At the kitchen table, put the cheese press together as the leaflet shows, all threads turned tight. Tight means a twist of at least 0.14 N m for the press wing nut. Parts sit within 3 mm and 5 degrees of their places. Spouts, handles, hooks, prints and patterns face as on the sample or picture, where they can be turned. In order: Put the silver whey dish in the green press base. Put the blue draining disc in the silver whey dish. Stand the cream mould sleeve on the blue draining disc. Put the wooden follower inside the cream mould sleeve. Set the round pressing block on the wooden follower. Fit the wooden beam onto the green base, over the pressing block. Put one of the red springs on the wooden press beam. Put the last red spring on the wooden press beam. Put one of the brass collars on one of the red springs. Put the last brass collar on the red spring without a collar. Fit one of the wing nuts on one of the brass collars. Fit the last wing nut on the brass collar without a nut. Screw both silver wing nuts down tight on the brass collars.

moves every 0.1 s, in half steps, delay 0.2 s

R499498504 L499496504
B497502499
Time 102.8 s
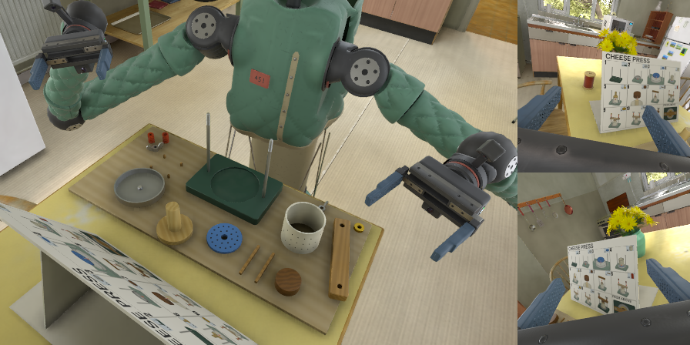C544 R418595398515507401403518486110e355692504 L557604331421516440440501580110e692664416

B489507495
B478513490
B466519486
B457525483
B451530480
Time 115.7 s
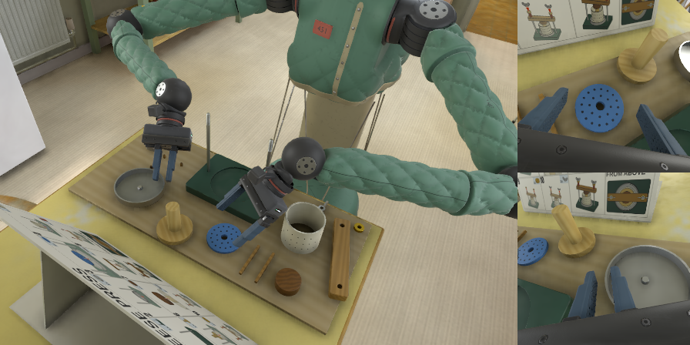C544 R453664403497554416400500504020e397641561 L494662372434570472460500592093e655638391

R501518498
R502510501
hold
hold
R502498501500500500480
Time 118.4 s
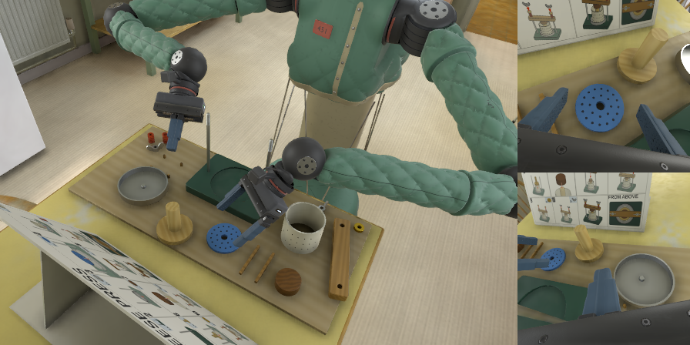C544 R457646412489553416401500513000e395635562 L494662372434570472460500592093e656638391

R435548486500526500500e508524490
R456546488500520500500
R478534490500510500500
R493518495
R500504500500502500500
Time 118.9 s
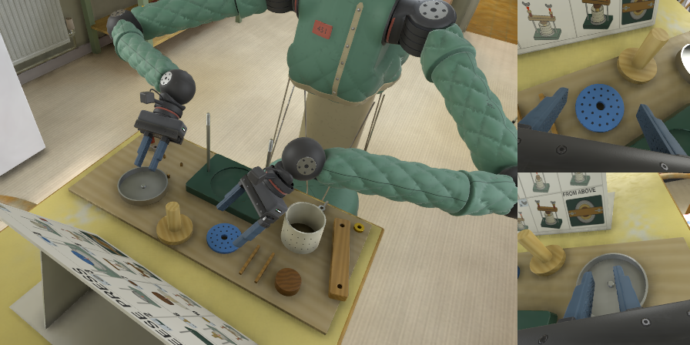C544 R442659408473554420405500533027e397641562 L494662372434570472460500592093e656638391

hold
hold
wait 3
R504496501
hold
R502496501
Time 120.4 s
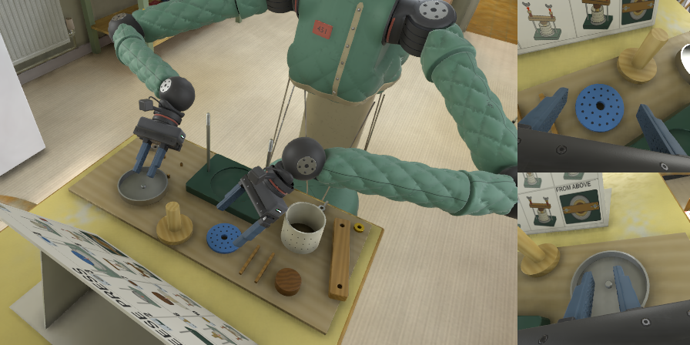C544 R441663406472554421406500534027e398644561 L494662372434570472460500592093e656638391

R500518500
R501508503
R501502503
R502500501
hold
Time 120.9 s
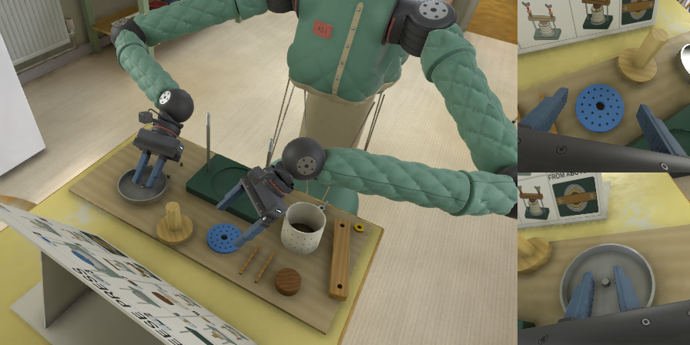C544 R440669405471554421406500534027e399648560 L494662372434570472460500592093e656638391

R502498501500500500473
hold
hold
hold
hold
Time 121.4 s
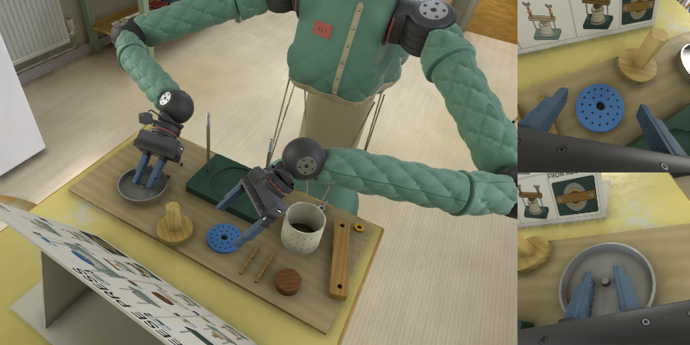C544 R440670405471554421406500534026e399648560 L494662372434570472460500592093e656638391

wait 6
R501482503e499490491
R501468503
R502460501
R502466501
R502476501
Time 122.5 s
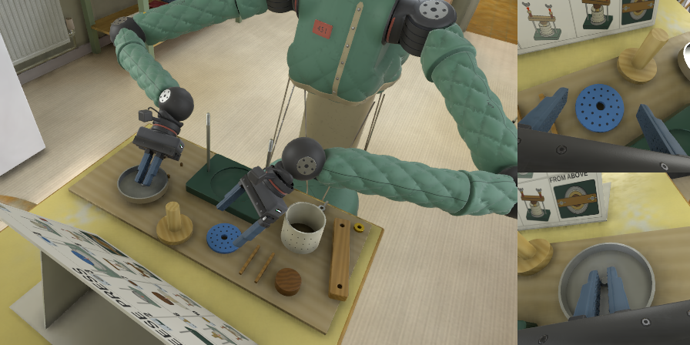C544 R440667405471554421406500534011e398646560 L494662372434570472460500592093e656637391

hold
hold
hold
R515490512
R529482524500498500500
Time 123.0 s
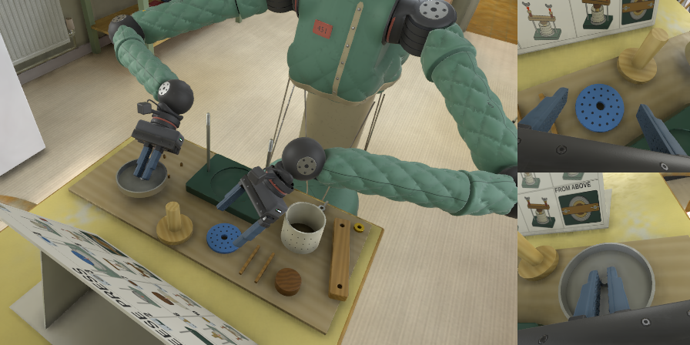C544 R441663405471554421406500534011e398644559 L494662372434570472460500592093e656638391

R532470551500496500500e492484521
R532462574500494500500
R542468586500486500500
R559480586500478500500
R577492578500470500500e495484554
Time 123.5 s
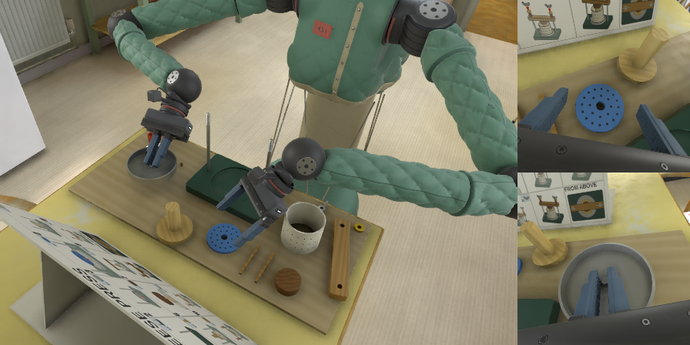C544 R446658414473554420405500532011e396641565 L494662372434570472460499592093e656638391

R592502569500468500500e495486543
R600510557500466500500e499496525
R606514548500466500500e503510510
R608516536500470500500e506518485
R614514521500474500500e507524458
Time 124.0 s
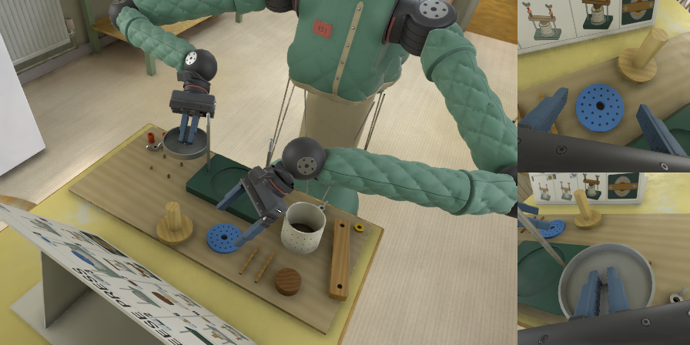C544 R466656433493553416400500508011e394637579 L494662372434570472460500592093e656638391

R608508491500484500500
R596504461
R574500429501508498500e535556366
R546496411500518500500e543546362
R521496405500522500500e543536379
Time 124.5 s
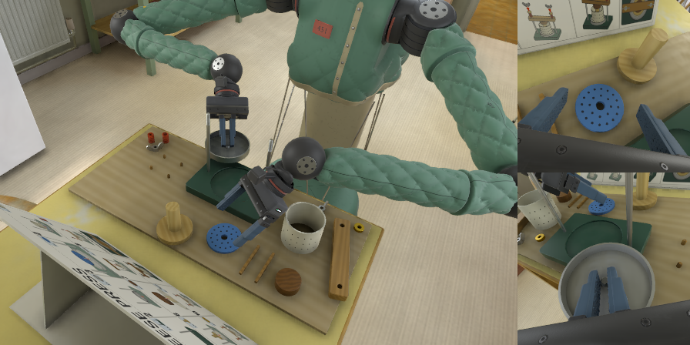C544 R493660434508554416401499490011e398646566 L494662372434570472460500592093e656638391

R505500408500520500500e539528401
R494506425500514500500e530520432
R489508451497508501500e517512466
R489506477
R496500494
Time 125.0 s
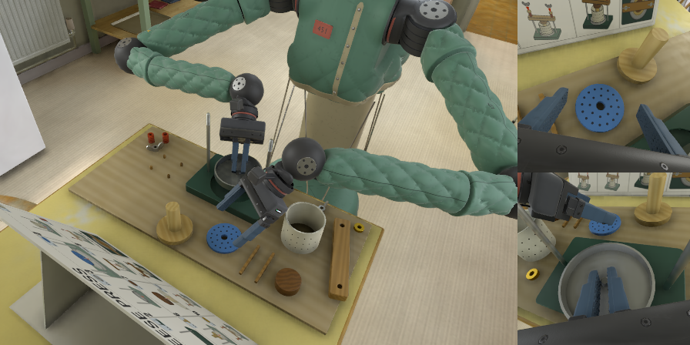C544 R498661411496554416400500505011e407654538 L494662372434570472460499592093e655638391

R499496502500500500500
hold
R499498502 L499500502
R499504502 L494508500
R499510502 L488516498
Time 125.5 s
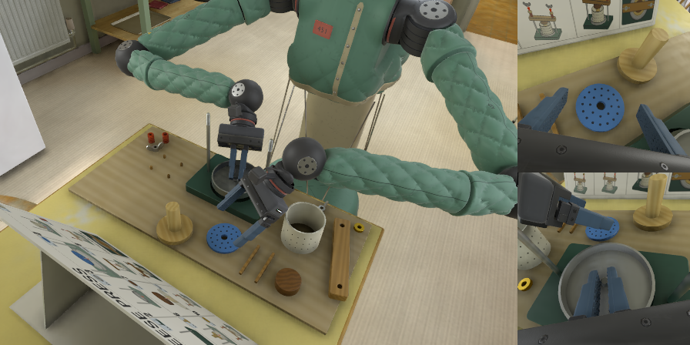C544 R497662408494554416400500507011e408654536 L494662372434570472460499592093e656638391

R501512503 L487526495
R501512503 L489530496
R501508503 L494526498
L497518501
L501510503
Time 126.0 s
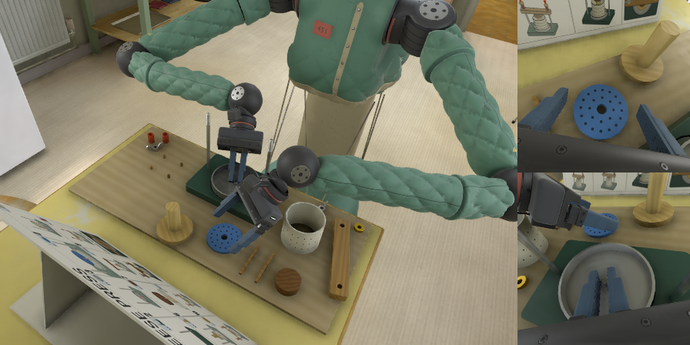C544 R497665408494554416400500507011e408656537 L492667371434570472460499592093e653641391

hold
hold
L499498502498500499480
hold
hold
